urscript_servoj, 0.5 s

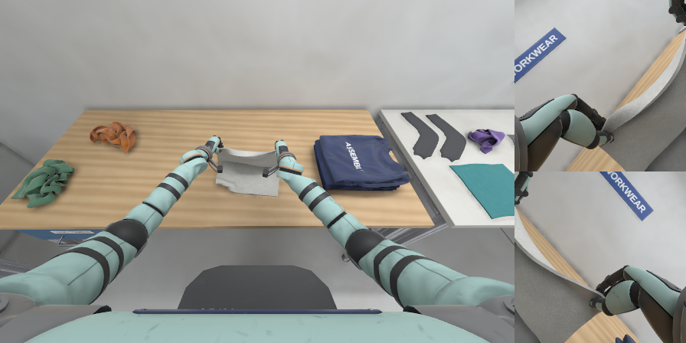R joints 29 8 -31 72 -21 -43 70, 605 -85 950, 53 2 -84, 84 4 54, 0, tips 14 37 104, 18 50 104, 2 45 106. L joints 31 18 -25 63 9 -20 32, 638 159 940, 52 -13 -85, -82 20 -53, 2, tips 13 -28 105, 19 -42 105, 3 -44 107. Torso joints 404. Base. Head 0 53. Camera 73 1 1527, 60 0 -80, 0 -100 0
servoj([0.5001, 0.1482, -0.5346, 1.2506, -0.3590, -0.7554, 1.2259]) # right
rq_move(255) # right
set_thumb([0.014, 0.037, 0.104]) # right
set_index([0.018, 0.050, 0.104]) # right
set_middle([0.002, 0.045, 0.106]) # right
servoj([0.5487, 0.3112, -0.4406, 1.0951, 0.1551, -0.3412, 0.5554]) # left
rq_move(248) # left
set_thumb([0.013, -0.028, 0.105]) # left
set_index([0.019, -0.042, 0.105]) # left
set_middle([0.003, -0.044, 0.107]) # left
set_torso([0.404])
set_base([0.000, 0.000, 0.0000])
set_head([0.0004, 0.9197])

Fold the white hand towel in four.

servoj([0.3633, 0.0735, -0.5323, 1.2278, -0.7729, -0.6717, 1.4655]) # right
rq_move(253) # right
set_thumb([0.014, 0.048, 0.099]) # right
set_index([0.017, 0.046, 0.103]) # right
set_middle([0.004, 0.038, 0.103]) # right
servoj([0.4187, 0.2628, -0.3648, 1.0976, -0.0117, -0.1394, 0.4912]) # left
rq_move(255) # left
set_thumb([0.014, -0.047, 0.099]) # left
set_index([0.017, -0.031, 0.100]) # left
set_middle([0.004, -0.036, 0.103]) # left
